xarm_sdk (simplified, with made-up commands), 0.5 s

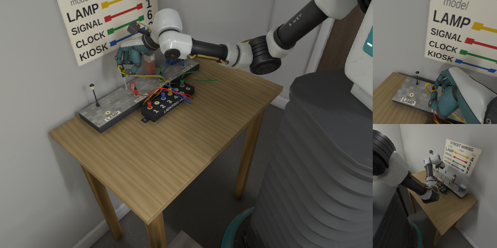R 529 -441 155, 40 17 -90, 52 -85 7, 1, tips 19 35 106, 20 58 108, 6 46 62, -10 43 55, -22 42 50. Base. Camera 498 332 633, -16 -71 -69, -97 23 -1
arm.set_servo_cartesian([529.4, -441.2, 154.7, 175.7, -25.4, 33.2])
arm.set_gripper_position(13)
arm.move_thumb(18.8, 35.0, 106.0)
arm.move_index(19.7, 57.5, 107.8)
arm.move_middle(6.3, 45.6, 62.1)
arm.move_ring(-10.2, 42.9, 55.4)
arm.move_little(-22.1, 42.2, 50.5)
base.move(0.0, 0.0, 0.0)

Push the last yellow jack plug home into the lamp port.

arm.set_servo_cartesian([575.8, -420.4, 134.5, 175.6, -38.8, 17.3])
arm.set_gripper_position(0)
arm.move_thumb(17.8, 43.0, 102.0)
arm.move_index(20.0, 50.2, 104.0)
arm.move_middle(6.3, 45.7, 62.2)
arm.move_ring(-10.6, 42.5, 55.8)
arm.move_little(-21.6, 41.8, 50.8)
base.move(0.0, 0.1, 0.0)
